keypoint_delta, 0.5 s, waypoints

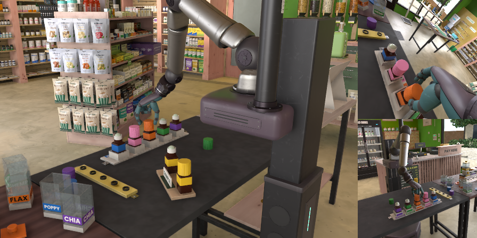R -135 467 1428, -1 100 2, -100 -1 9, 49, tips 15 15 124, 24 79 126, 6 79 126, -10 40 66, -21 39 60. Base. Camera 582, 0 30 95, 100 0 0

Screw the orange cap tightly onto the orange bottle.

R505502500462499560542500431t500500500i500499500m500500500l501500499 B499500500
